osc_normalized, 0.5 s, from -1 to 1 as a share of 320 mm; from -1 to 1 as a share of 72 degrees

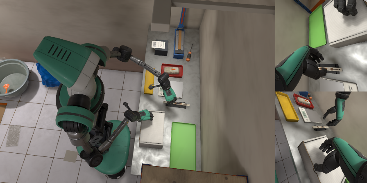R 358 9 133, 4 -1 -100, 81 59 3, 52, tips 15 13 125, 21 80 126, 4 79 126, -12 81 122, -27 81 109. L 519 172 139, 11 27 -96, -45 87 20, 30, tips 15 -25 125, 21 -69 125, 4 -69 125, -13 -69 121, -28 -72 109. Base. Camera 384 -639 1687, -5 48 -87, 99 10 0

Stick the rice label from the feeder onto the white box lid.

[0.031, -0.077, 0.030, -0.039, 0.006, 0.013, 0.37, 0.000, 0.011, 0.000, 0.000, -0.020, 0.000, 0.000, -0.014, 0.000, 0.000, -0.019, 0.000, 0.000, -0.019, 0.001, -0.029, 0.266, -0.025, 0.432, -0.135, -0.015, 0.49, 0.000, -0.011, 0.000, -0.003, 0.002, 0.000, 0.000, 0.000, 0.000, 0.000, 0.000, 0.000, 0.000, 0.006, 0.000, 0.000, 0.000, 0.000]
